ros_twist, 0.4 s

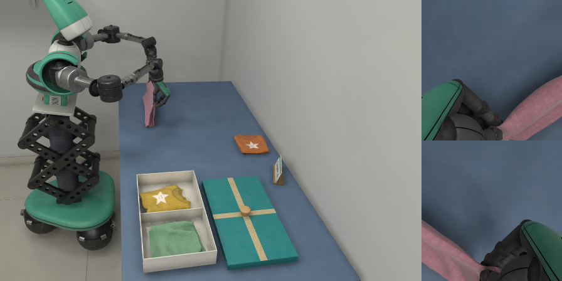R 482 -149 132, -44 1 -90, 90 0 -44, 0, tips 16 40 124, 22 51 126, 4 48 125, -12 47 122, -28 49 109. L 480 144 131, -45 0 -89, -89 0 45, 0, tips 15 -42 124, 23 -52 126, 4 -47 125, -13 -47 122, -28 -49 109. Base. Camera 325 -1895 990, 22 82 -52, 97 -22 7

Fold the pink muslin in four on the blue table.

right_twist: {linear: {x: 0.095, y: -0.002, z: -0.074}, angular: {x: -0.01, y: -0.03, z: 0.00}}
right_gripper: {position: 0.000}
right_thumb: {thumb_x: 0.000, thumb_y: 0.000, thumb_z: 0.000}
right_index: {index_x: 0.000, index_y: 0.000, index_z: 0.000}
right_middle: {middle_x: 0.000, middle_y: 0.000, middle_z: 0.000}
right_ring: {ring_x: 0.000, ring_y: 0.000, ring_z: 0.000}
right_little: {little_x: 0.000, little_y: 0.000, little_z: 0.000}
left_twist: {linear: {x: 0.094, y: 0.001, z: -0.075}, angular: {x: 0.00, y: -0.05, z: -0.01}}
left_gripper: {position: 0.000}
left_thumb: {thumb_x: 0.000, thumb_y: 0.000, thumb_z: 0.000}
left_index: {index_x: 0.000, index_y: 0.000, index_z: 0.000}
left_middle: {middle_x: 0.000, middle_y: 0.000, middle_z: 0.000}
left_ring: {ring_x: 0.000, ring_y: 0.000, ring_z: 0.000}
left_little: {little_x: 0.000, little_y: 0.000, little_z: 0.000}
cmd_vel: {linear: {x: 0.000, y: 0.000}, angular: {z: 0.000}}
